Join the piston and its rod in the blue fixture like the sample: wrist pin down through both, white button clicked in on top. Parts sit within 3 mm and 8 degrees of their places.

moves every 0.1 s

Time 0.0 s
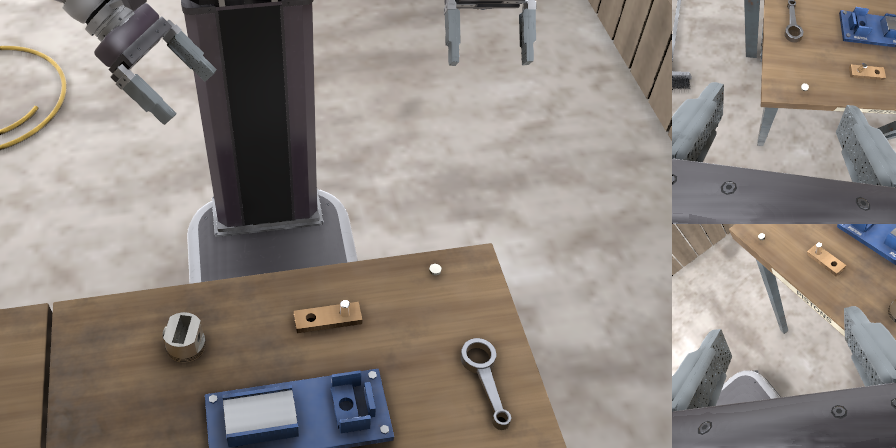C551 R450700477569563465457497410094e409595498 L554695488501562422400497496094e539591540

L500499501
B504499500
R499499501 B513497501
L499500499 B525494501
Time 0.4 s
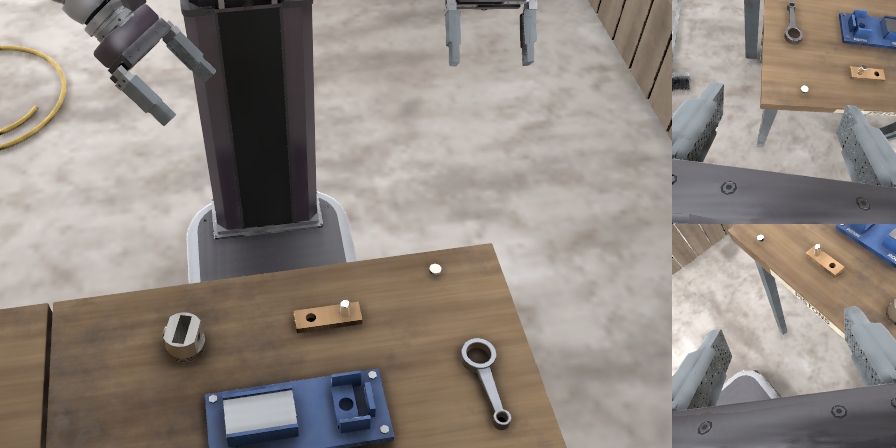C551 R450699475569563465457496410094e409595496 L554694486501562421400497496094e539591538

R499501496 B538490502
B549487502
B557486503
B562485503
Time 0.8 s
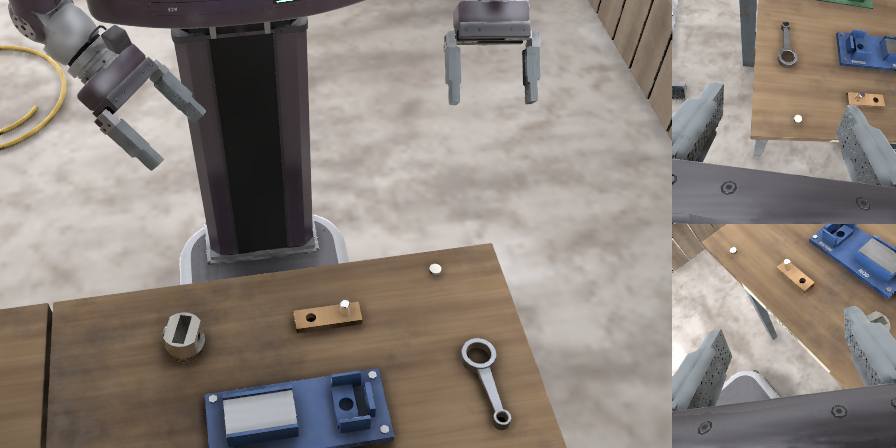C551 R448700452570563466458497409094e408595476 L552695464502562422400497496094e537591519

B564484503
B563484502
B559485502
B552487502
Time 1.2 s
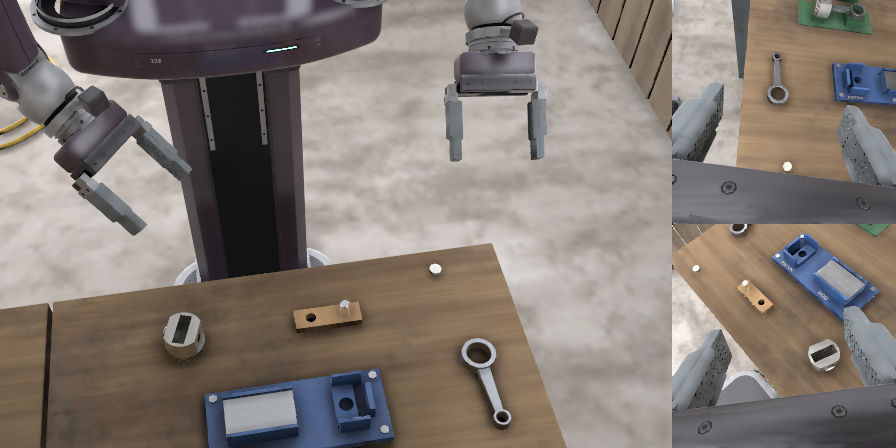C551 R446700425570563466459497409094e406595449 L550695438502562422400497495094e535591493

L500499502 B543490502
B531492502
B518495501
hold
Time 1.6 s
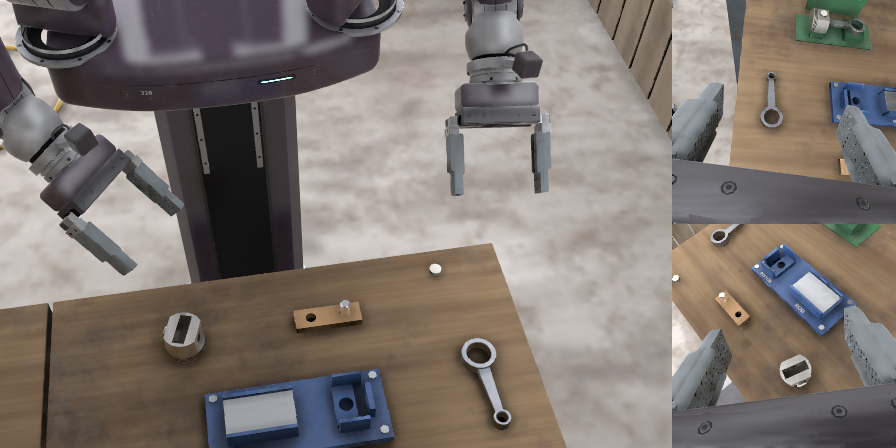C551 R446700413570563467459497409094e405594435 L550695426502562422400497495094e534591480

R500498504
hold
hold
hold
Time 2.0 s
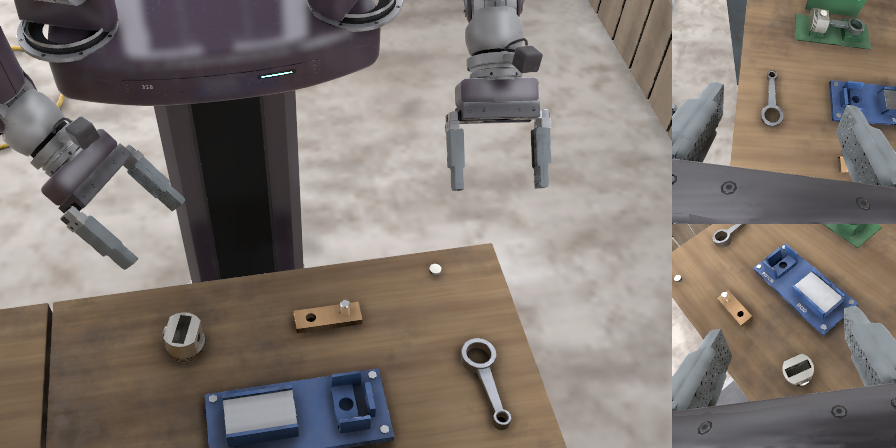C551 R446699414570563466459496409094e405595435 L550695428502562422400497495094e534591479

hold
hold
hold
hold
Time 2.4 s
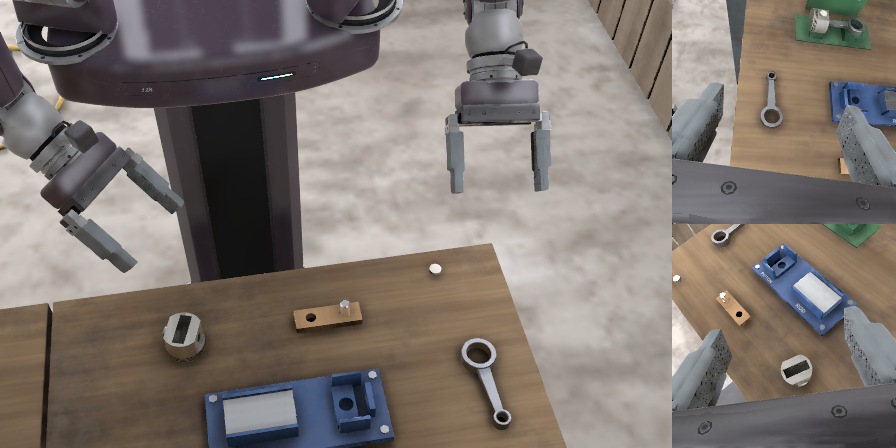C551 R446700414570563466459497409094e405595435 L550695427502562422400497495094e534591479

R501502501501500503474
R503507500503499506500
R505513499505498511500
R506517499506497515500
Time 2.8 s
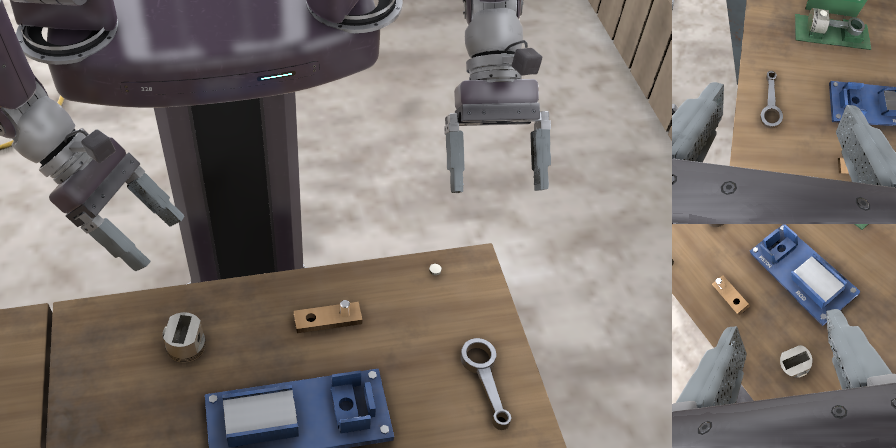C551 R447704414563572471461497408068e409594434 L550695427503562422400497495094e534591479

R506520500507497517500
R505521501507497518500
R504521501507497519500
R504521501507496519500
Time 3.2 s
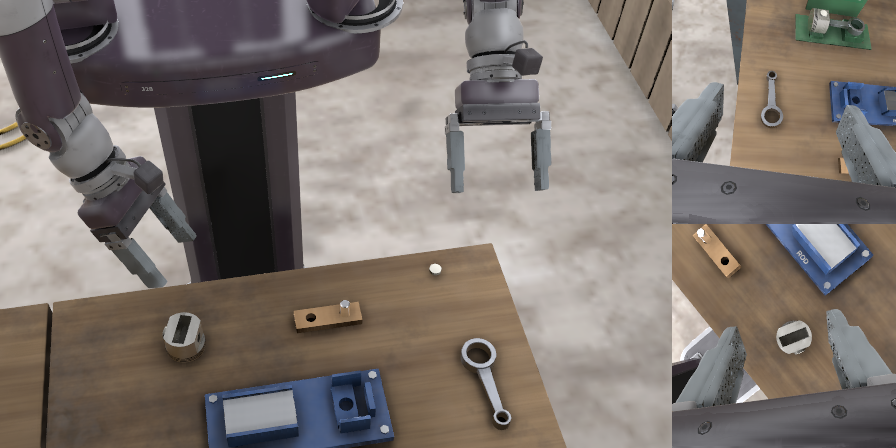C551 R449713413543588482467497406068e421593434 L550695427503562422400497495094e534591479

R504521501507496519500
R503521501506497519500
R502520501506497519500
R502520500506497519500
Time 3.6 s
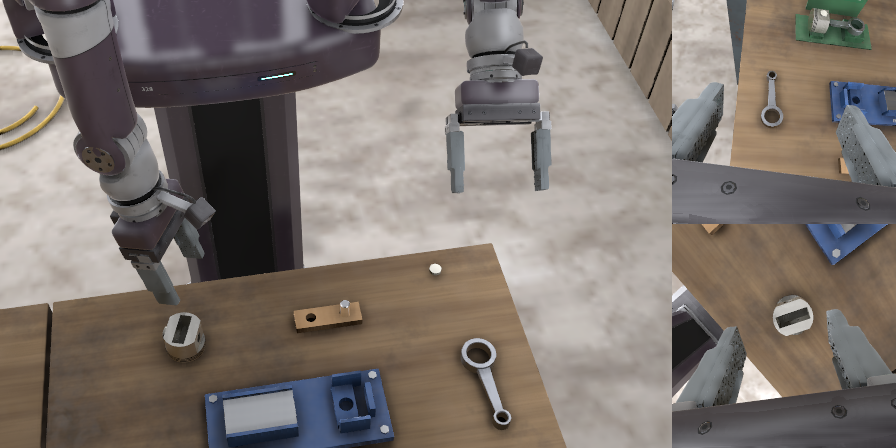C551 R451722414518598492472497404068e433597430 L550695427503562422400497495094e534591479

R502520500506497519500
R502520500505497519500
R502520500505497519500
R502519499505497519500
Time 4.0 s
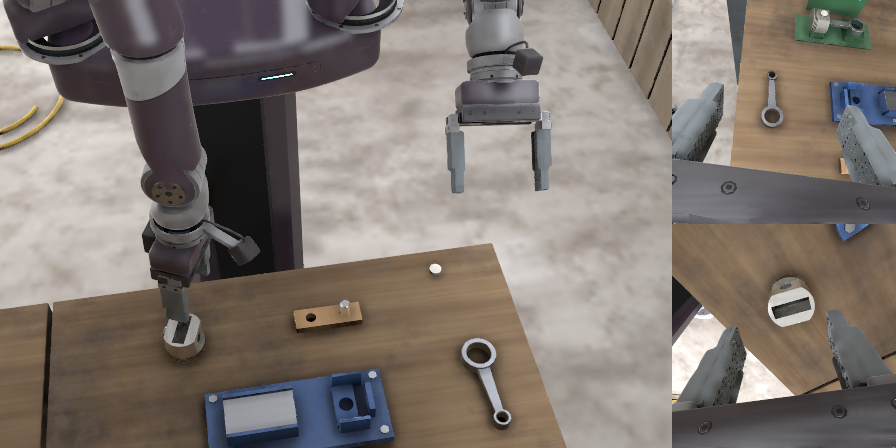C551 R451730413490599501477498403068e450603421 L550695427503562422400497494094e534591479

R501520500505497519500
R502519500504497518500
R502518500504497518500
R501517500504497519500
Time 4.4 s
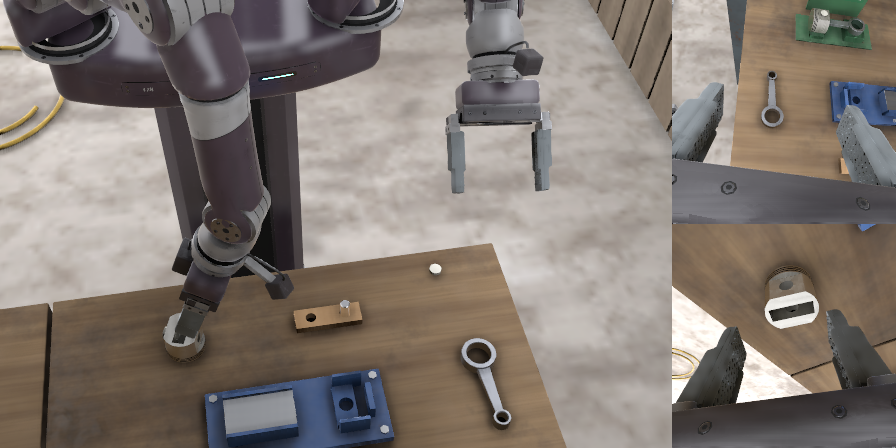C551 R452738413463593506482500402068e463616420 L550695427502562422400497495094e534591479

R500518500504497519500
R499518500503497518500
R498514500502498516500
R498510500502498512500
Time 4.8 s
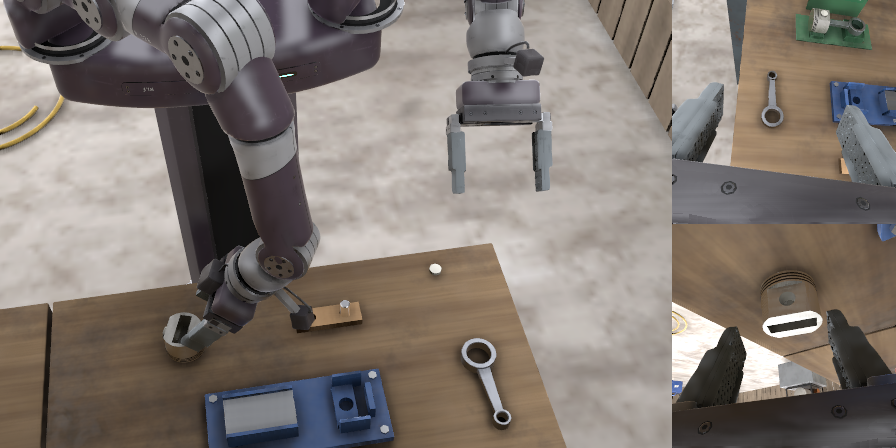C551 R452745413441580509485500401068e471632422 L550695427502562422400497495094e534591479

R498506500501499506500
hold
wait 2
R499499501
hold
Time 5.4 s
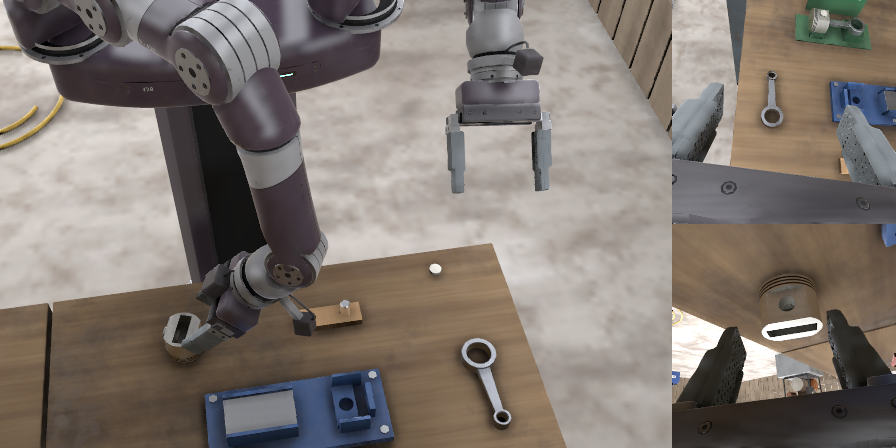C551 R452746412438578509486500401068e472636422 L550695427502562422400497495094e534591479

R498499501
hold
hold
R499499501
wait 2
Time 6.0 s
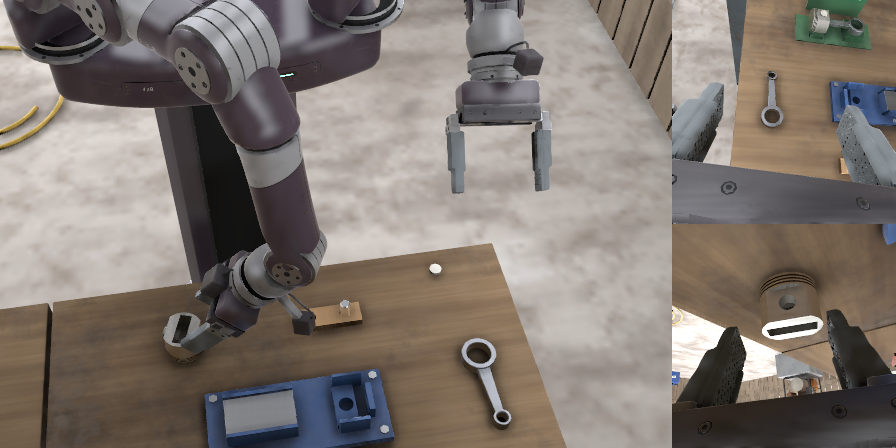C551 R452746413438578509486500401068e472635422 L550695427502562422400497495094e534591479

R498503500500500501500
R496507499
R494512498500499501500
R493516498
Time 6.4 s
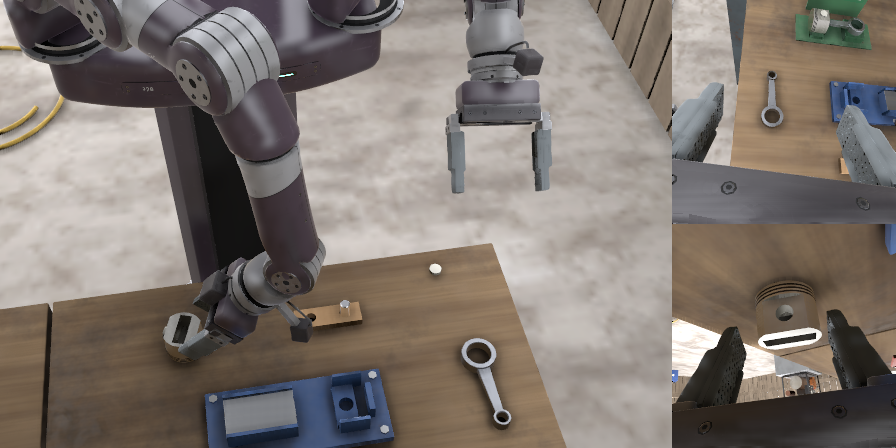C551 R450750412437577509486500401068e472639421 L550695427502562422400497495094e534591479

R492517499
R493516500500500500500
R495512501
R496508501
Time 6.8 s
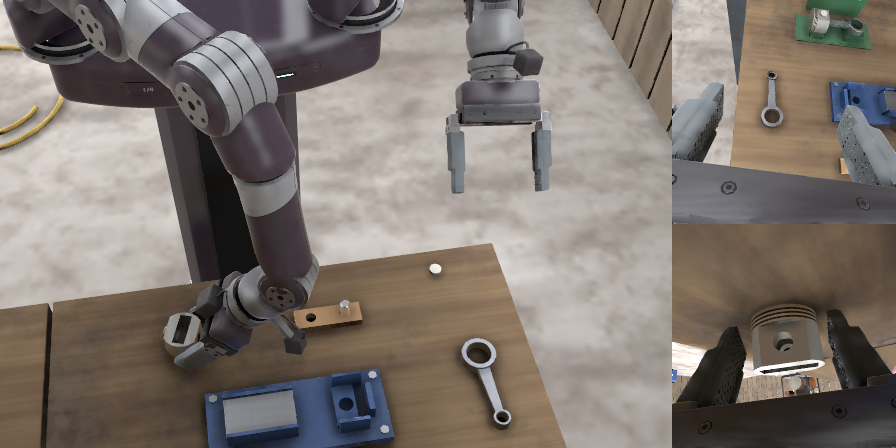C551 R448756412437577509486500401068e471645420 L550695427502562422400497495094e534591479

hold
hold
hold
R499499501500500500460
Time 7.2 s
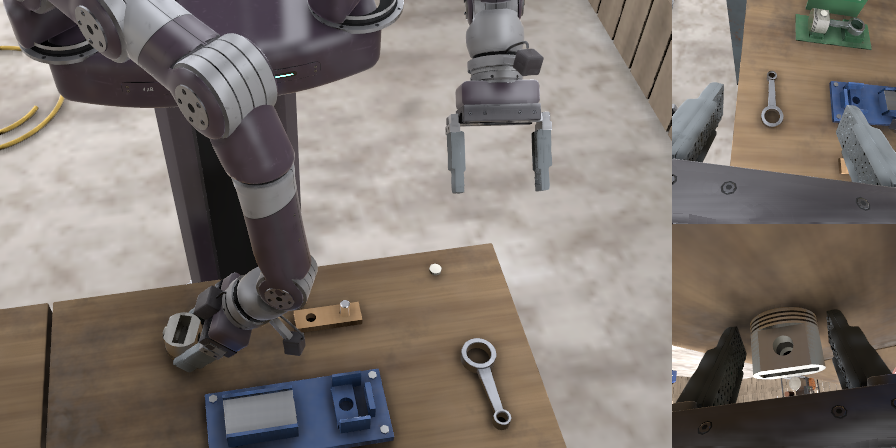C551 R448756412437577509486500401063e471646420 L550695427502562422400497495094e534591479

R499499501500500500460
R499500501500500500460
R499500501500500500490
R499500501500500500490
R499500501500500500490
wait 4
R500496501499500499500 L499505496501499500460e504503494
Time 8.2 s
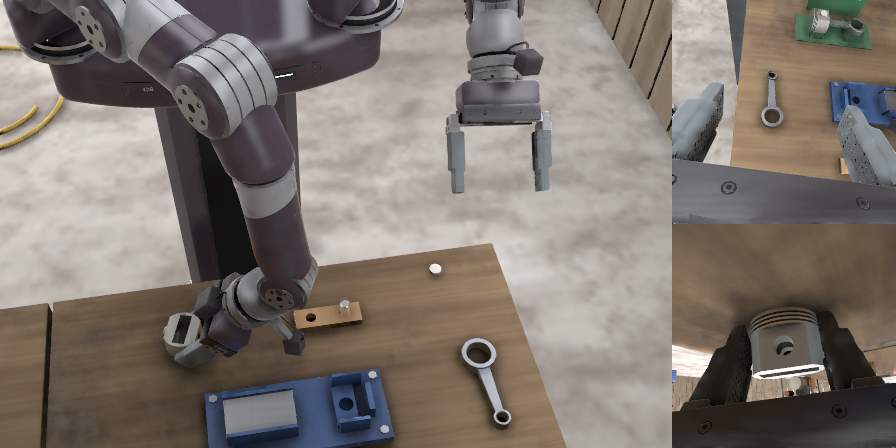C551 R448756412437577509487500401055e471646420 L550695427503562422400497494089e534591479

R501492500499500498500 L499512490502499500460e509508487
R504486498498499495500 L500523482503498500464e511516478
R507483495497499491500 L501533477505497500500
R511481493496498486500 L500541474506496500500
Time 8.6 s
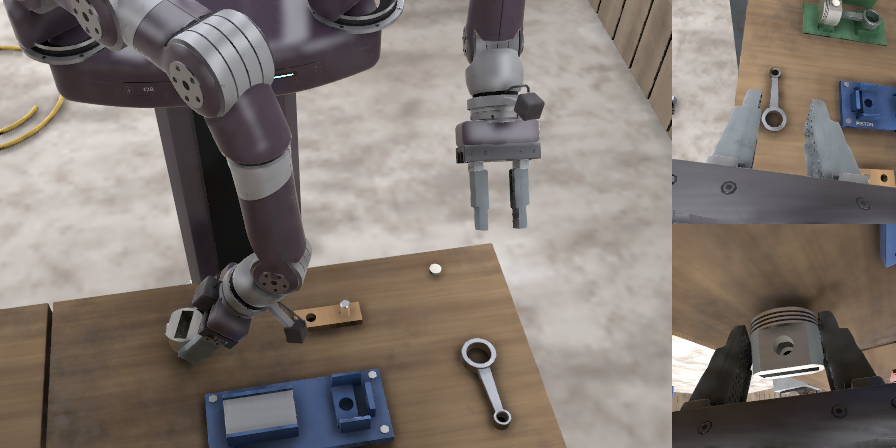C551 R451751410445583505488498401055e470638420 L551707419504567426400497491038e538598471

R514481491495497483500 L500544474506496499500
R516482490494497482500 L500546475506496499500
R517483489493497483500 L500546476506496500500
R519483488493497483500 L500546476506495500500
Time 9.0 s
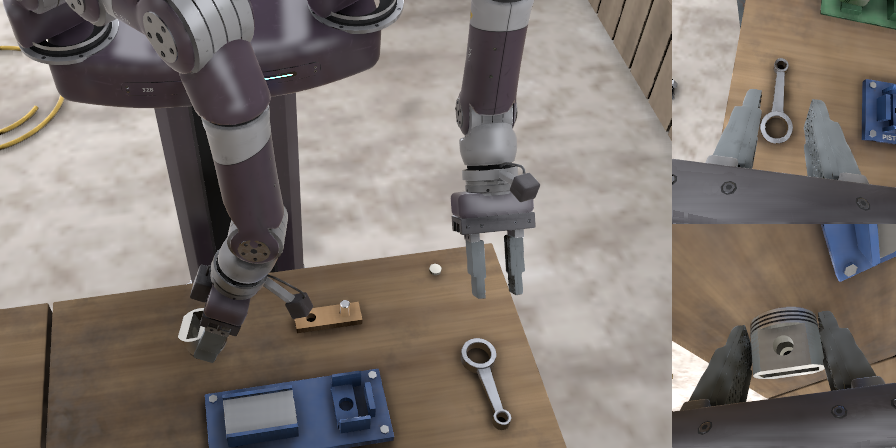C551 R458744406468595494491491401055e467624420 L551726408508573432401498486038e539613457

R519484488493497483500 L501546476506495500500
R520485487493496482500 L501544476506496500500
R520486488493496482500 L501540477506496500500
R521486488494496482500 L500529482505497500500
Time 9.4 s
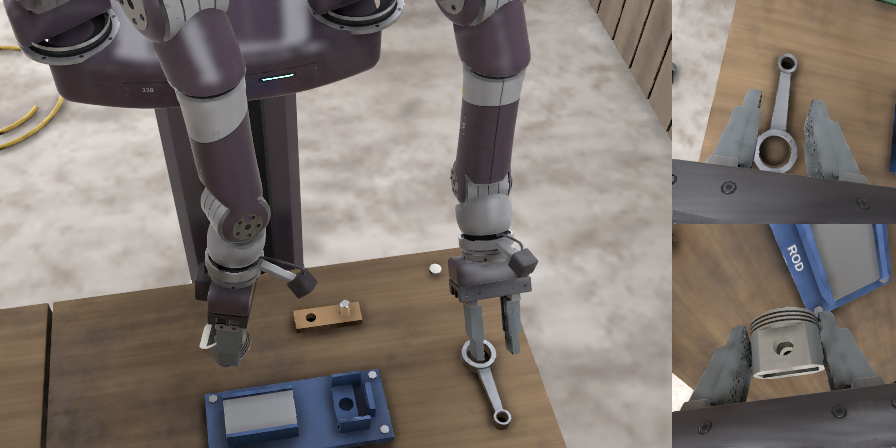C551 R467739400494598484493483402055e461615421 L552745398511579440402499480038e538629446

R521486489495496482500 L500518488503498500500
R520487490497496482500 L500507495
R520488491498495482500
R521489490501494481500 L499499501
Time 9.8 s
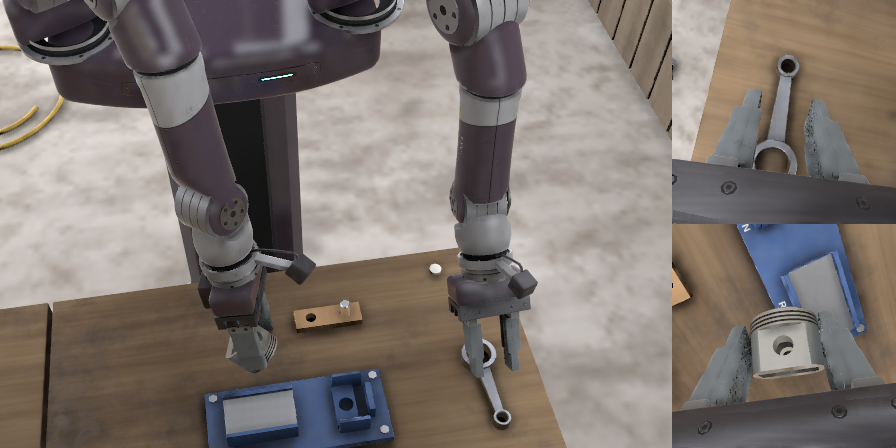C551 R476734395520596481495481402055e449615429 L552748396512580441402499479038e537634443

R523490489503494482500
R524492488505493482500
R524494488506493482500
R523497489506493482500
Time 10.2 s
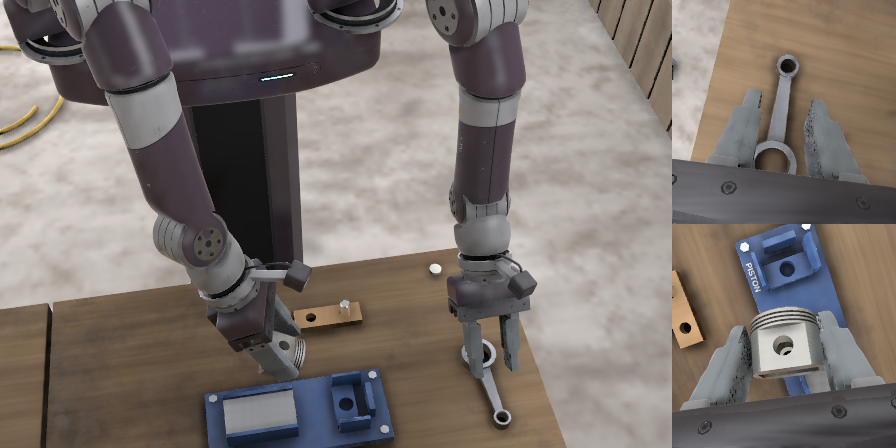C551 R487732391545589492501490400055e442621428 L552748396512580441402499479038e537634442

R523500489505493482500
R521504490505492482500
R520507491505492483500
R517511492505493483500
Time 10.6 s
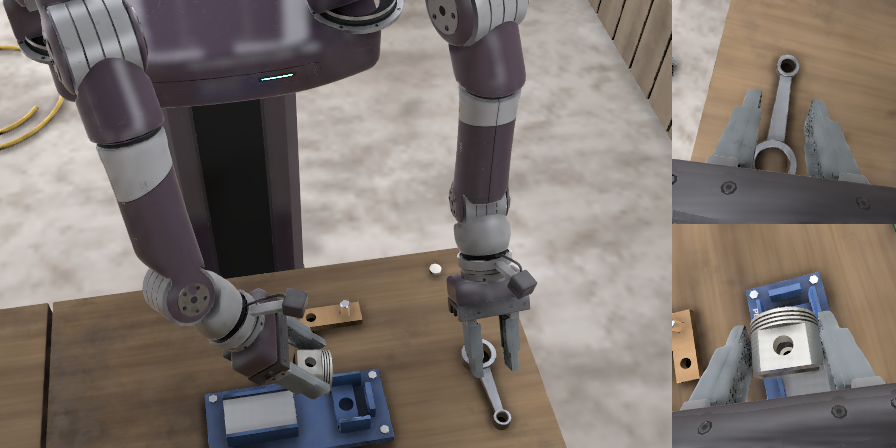C551 R496734387565576505511497401055e440632421 L552748396512580441402500479038e537634443

R513513494505494484500
R508511497503495487500
R505508498502497491500
L499498501
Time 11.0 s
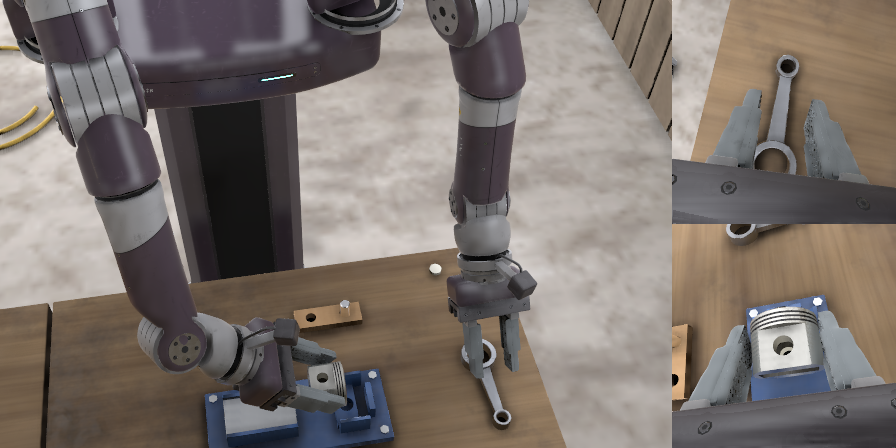C551 R499739385576564513517500401055e439646416 L552748396512580441402500479038e537634443

R500501500500500498500
hold
hold
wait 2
L499498501
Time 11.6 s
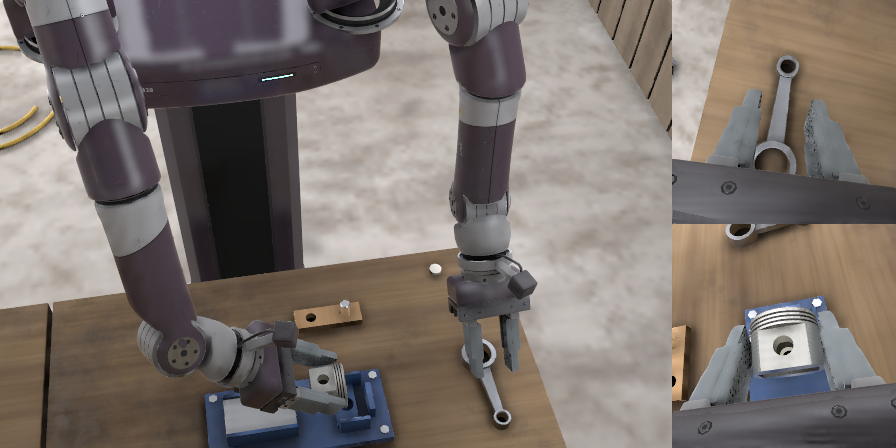C551 R499739385576563513517500401055e439647415 L552748396512580441402499479038e537634443

hold
hold
hold
R502501503 L499502501
R505505505500499500500 L499507500
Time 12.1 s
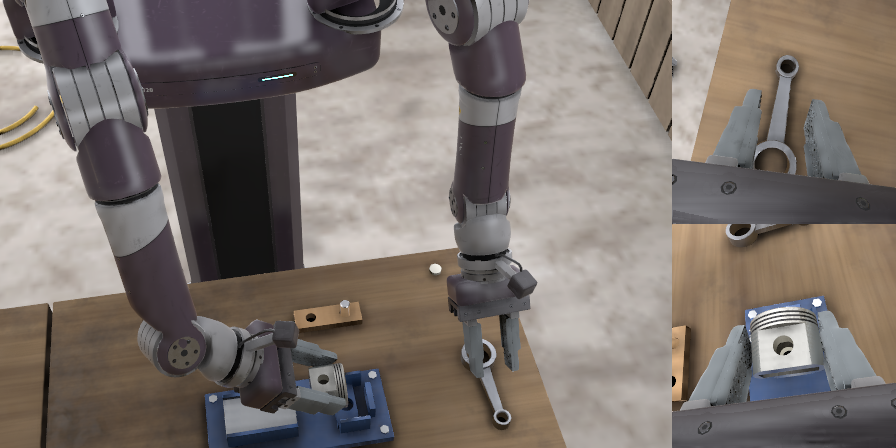C551 R500739385576563513517500401055e439647416 L552748396512580441402499479038e537634443

R509510506 L499513499500501499500
R512514506 L499517498
R509516506 L500517497
R504515504499500500500 L500514497
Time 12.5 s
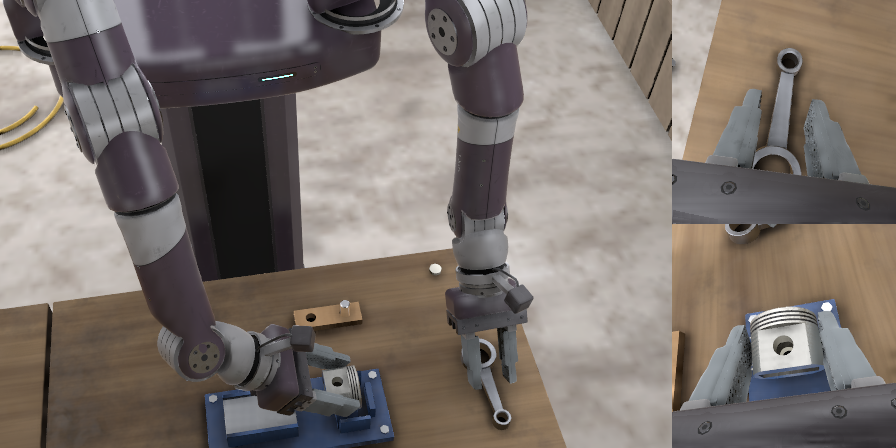C551 R504745388576564514518500402055e442653416 L552755394512580441402500480038e538641441

R501512503 L499510498
R499513503 L499506499500500500462
R499515503 L499503499
R499514504 L500501499
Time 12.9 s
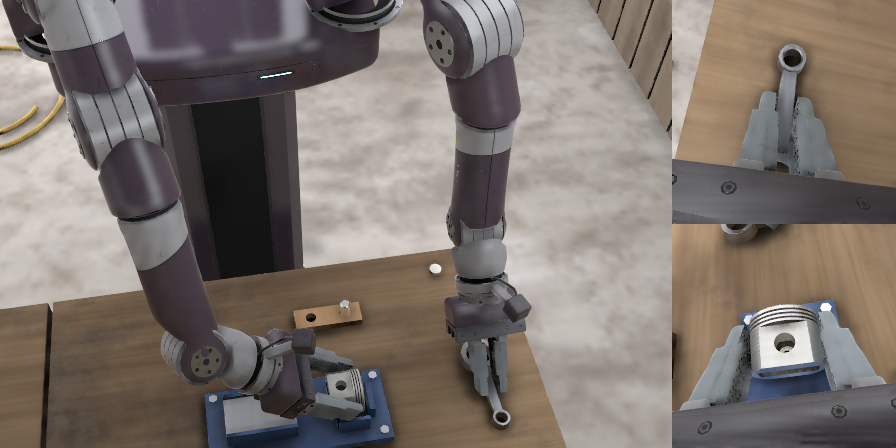C551 R505747387577562513518498402055e442656416 L552758394512580441402500480016e538644440

L500501499
hold
hold
R499512504
R499509504
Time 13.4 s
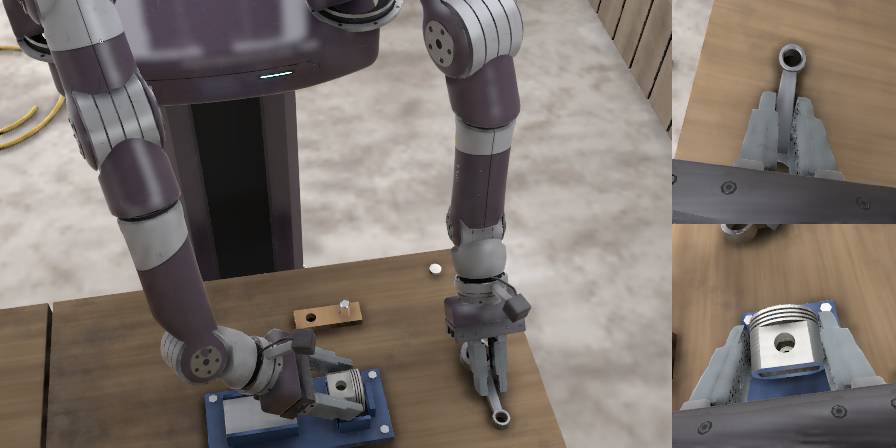C551 R505747387577562513518498402055e442656416 L552758394512580441402500480016e538644440

R499504503
R499500502
R501497501
R504496501
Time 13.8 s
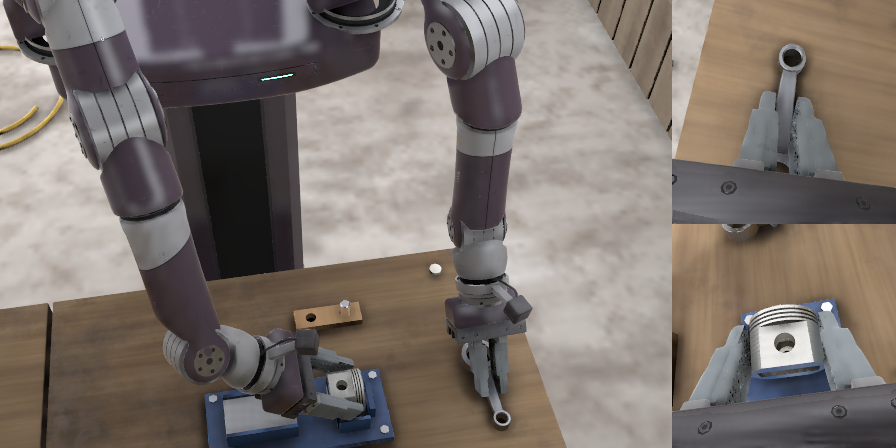C551 R505747387576564514518500402055e442655416 L552758394512580441402500480016e538644440

R505495500
R503496499
R501497499500500500500
hold
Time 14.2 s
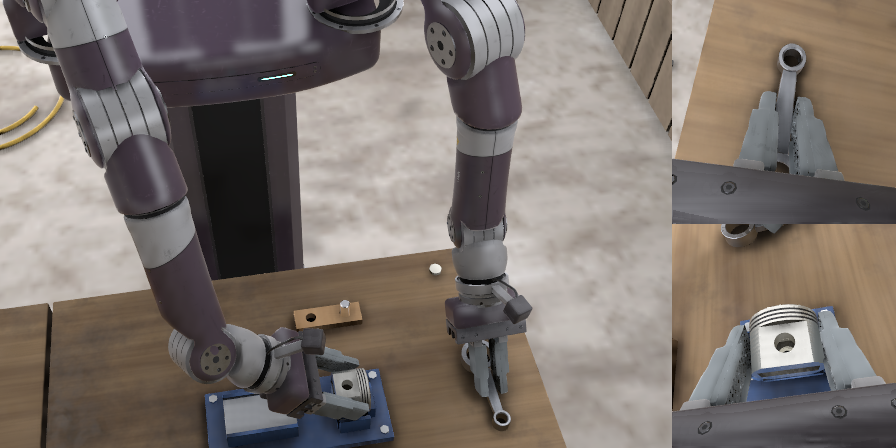C551 R507746387576564514518500402055e443654416 L552758394512580441402500480016e538644440

hold
hold
R499500501500500499500
R500501501500500498500
R499501500500500498500
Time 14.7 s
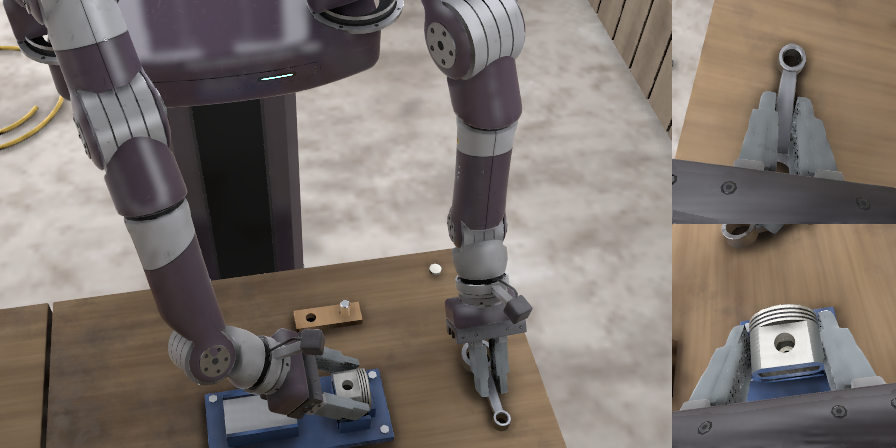C551 R507746387577563514518499402055e443655416 L552758394512580441402500480016e538644440

R499502500500500498500
hold
R499501500500500499500
hold
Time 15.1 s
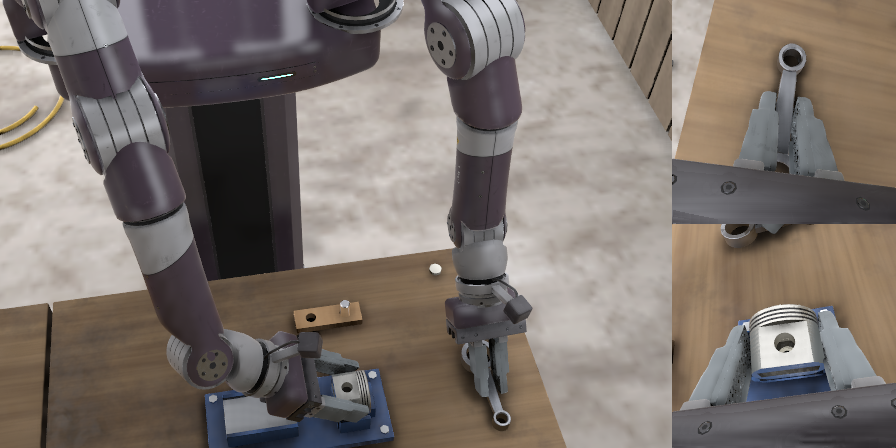C551 R507747387578562514518499402055e443657416 L552758394512580441402500480016e538644440

hold
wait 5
R499500500500500500510
R499500500500500500504
R500500501501500500503
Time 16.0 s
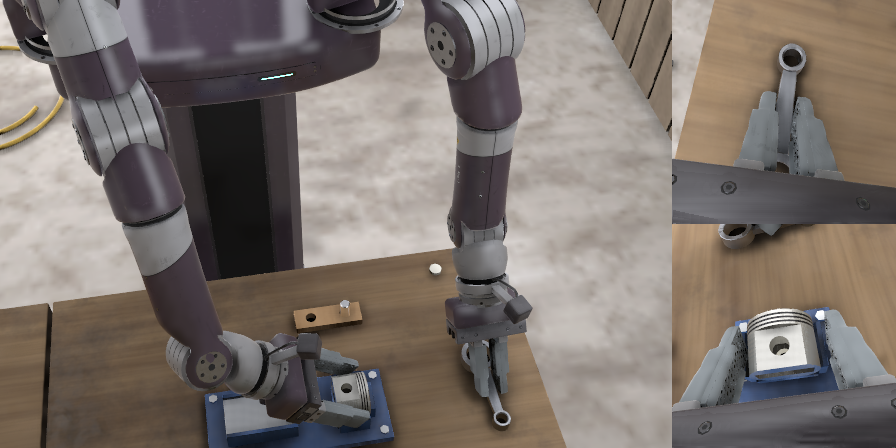C551 R507747386578561513518499402063e443657416 L552758394512580441402500480016e538644440

hold
hold
hold
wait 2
R499500502500500500506 L499496500
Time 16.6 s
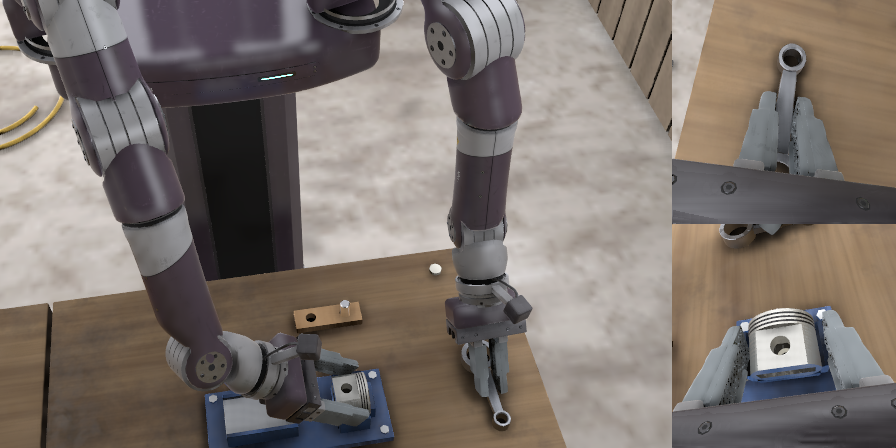C551 R507747386578561513518499402063e443657416 L552758394512580441402500480016e538644440

L498491501501499501500
R497497505 L495480501503496504500
R495493505 L490471502506494507500
R488486506500499501500 L485464500508491509500
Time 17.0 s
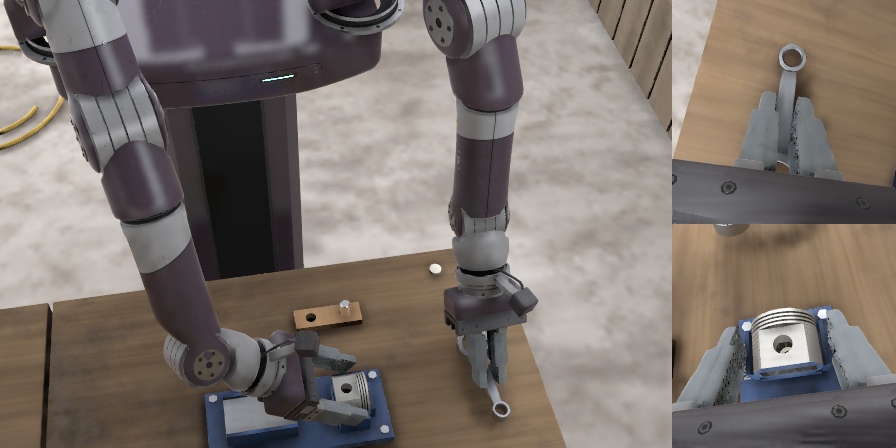C551 R506745387578561513518499402068e442655416 L550750394510584447404495474016e536636440

R482480506500498501500 L480464499510489511500
R473480513500497501500 L476466498511487511500
R465483520500496502468 L473468498511486509500
R459487527500495503500e489483503 L470470498511485507500e474470497
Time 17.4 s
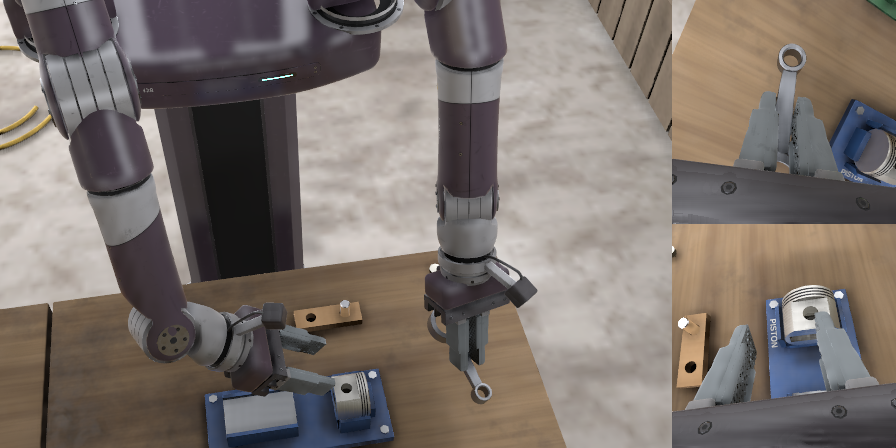C551 R494738392576563516522499402037e437644417 L541737393506592462412487455016e529619437

R457490532500495503500 L468473498511484505500
R455492535499495503500 L466476497510483502500e468484500
R456495535499495504500 L464479497509482499500
R456498535500494504500 L463482496507482496500
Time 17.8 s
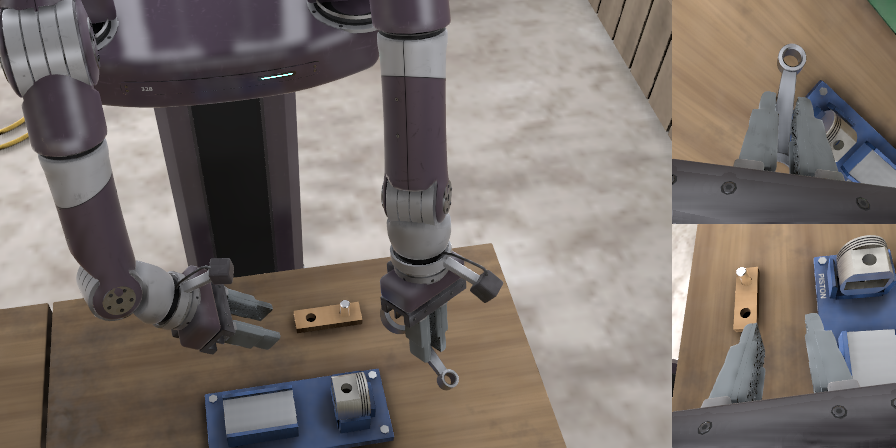C551 R476735406571567520528499404036e428634421 L527728391513597477426494433016e516612439

R457500535500494503500 L463485496505482495500
R458503534500494503500 L463488495503482493500
R462506532500495503500 L463490494501482493500
R471506525500496503500e485497499 L462494495500482492500
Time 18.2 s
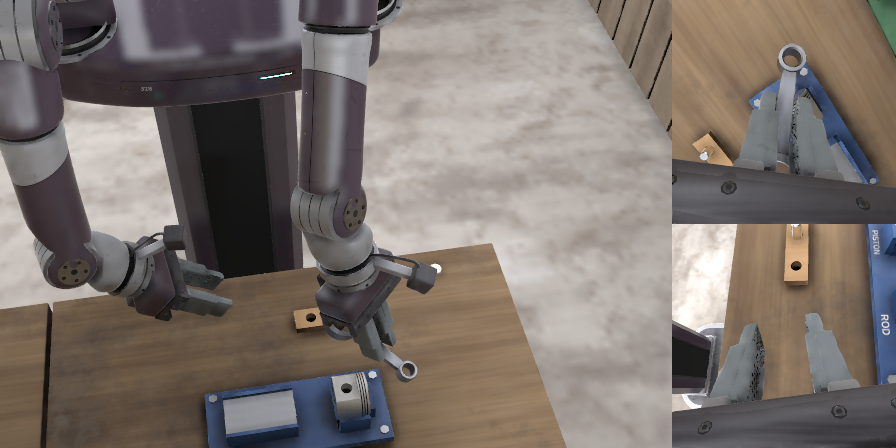C551 R460737419568569525535499406036e419631424 L512724389528595486445504416016e502614441

R481505517500497502500 L462497495499482492500
R491503509e496500499 L463501495498482492500e468515486
Re499500499 L464504494497482492500
L465509495497482493500
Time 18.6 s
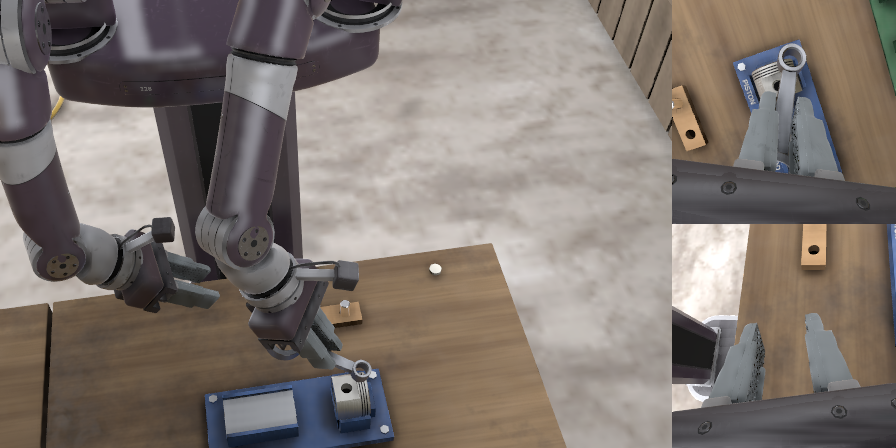C551 R456738422566570526536500407036e416630424 L497725386543590493470507405016e489621436

R500499501 L466513495497482493500
L469518496497482493500
L473524497496482492500
L480530498496482493500
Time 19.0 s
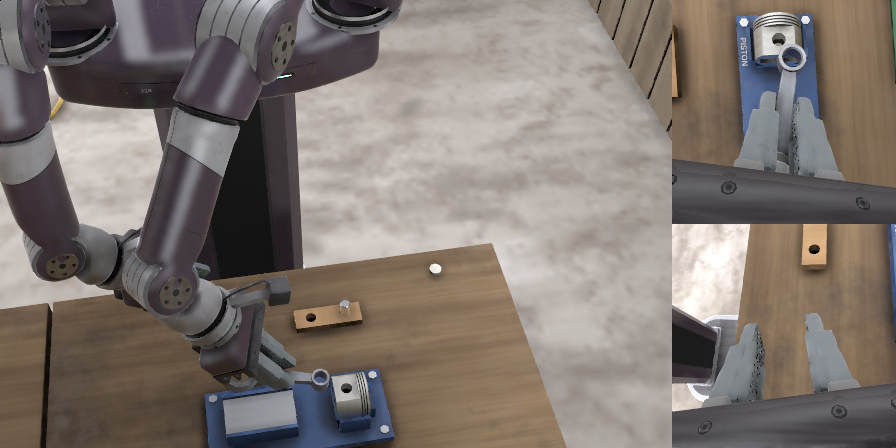C551 R456738422566570526537500407036e416630423 L484733384554584502497504400016e477637431

L487532500496483493500
L495530501497486494500
L500524502498489496500
L502514502499494498500
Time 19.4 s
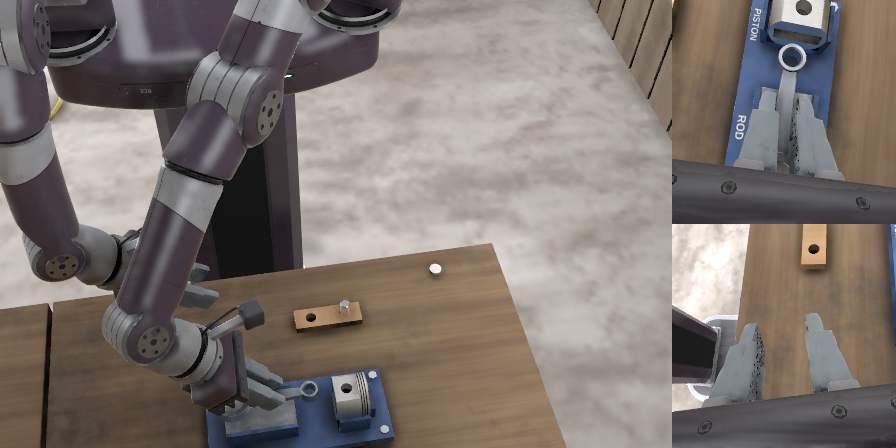C551 R456738422566570526537500407036e416630423 L482745384559580511516501401016e473657428

hold
hold
hold
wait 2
R502500501 L502498501
